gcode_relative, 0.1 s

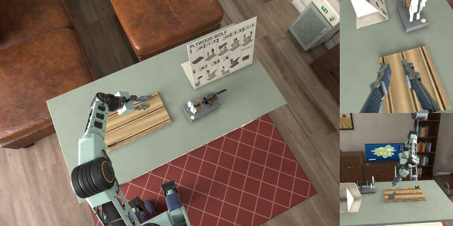R 624 -215 153, 1 -60 -80, -100 -1 0, 30. Base. Camera 270 -198 1153, 24 -11 -96, -43 -90 0

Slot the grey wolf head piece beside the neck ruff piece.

G91 G1 X15.7 Y5.1 Z10.1
